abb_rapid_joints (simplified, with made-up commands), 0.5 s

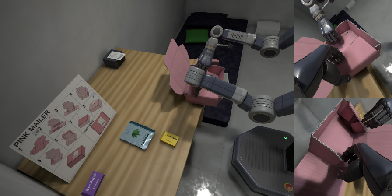R joints 17 41 -21 61 51 -86 -91, 578 -140 812, 23 1 -97, -1 100 1, 34, tips 15 22 125, 21 69 126, 4 73 126, -12 72 122, -27 74 109. L joints -2 48 4 62 36 -104 -82, 565 94 884, 7 -1 -100, 2 100 -1, 48, tips 15 -16 125, 21 -78 125, 4 -79 125, -13 -79 122, -28 -81 110. Torso joints 566. Base. Camera 474 750 1613, 34 -56 -76, -91 -38 -14
T_ROB_R: MoveAbsJ [17.1,40.7,-21.4,61.4,51.4,-86.3,-90.7], v10, fine, tool0;
T_ROB_R: g_MoveTo 34.1;
T_ROB_R: Set_thumb [14.9,22.0,124.6];
T_ROB_R: Set_index [20.8,69.5,125.7];
T_ROB_R: Set_middle [3.7,72.7,125.7];
T_ROB_R: Set_ring [-12.3,71.9,121.6];
T_ROB_R: Set_little [-27.2,73.9,109.1];
T_ROB_L: MoveAbsJ [-2.0,48.1,3.6,62.1,36.1,-104.1,-82.1], v10, fine, tool0;
T_ROB_L: g_MoveTo 47.6;
T_ROB_L: Set_thumb [15.1,-15.8,124.6];
T_ROB_L: Set_index [21.0,-78.2,125.4];
T_ROB_L: Set_middle [4.3,-78.6,125.3];
T_ROB_L: Set_ring [-12.8,-78.6,121.7];
T_ROB_L: Set_little [-27.8,-80.8,109.7];
Set_torso [565.9];
Set_base [0.0,0.0,0.0];

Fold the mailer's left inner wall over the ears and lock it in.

T_ROB_R: MoveAbsJ [15.2,46.0,-21.2,54.8,53.3,-86.8,-94.4], v60, fine, tool0;
T_ROB_R: g_MoveTo 14.6;
T_ROB_R: Set_thumb [15.0,31.1,124.7];
T_ROB_R: Set_index [20.8,58.4,125.8];
T_ROB_R: Set_middle [3.7,61.2,125.7];
T_ROB_R: Set_ring [-12.3,62.3,121.6];
T_ROB_R: Set_little [-27.4,64.2,109.1];
T_ROB_L: MoveAbsJ [-2.0,48.0,3.5,62.1,36.1,-104.0,-82.2], v10, fine, tool0;
T_ROB_L: g_MoveTo 62.6;
T_ROB_L: Set_thumb [15.2,-10.4,124.4];
T_ROB_L: Set_index [21.0,-91.9,124.6];
T_ROB_L: Set_middle [4.3,-83.5,125.2];
T_ROB_L: Set_ring [-12.8,-84.1,121.7];
T_ROB_L: Set_little [-27.8,-85.7,108.7];
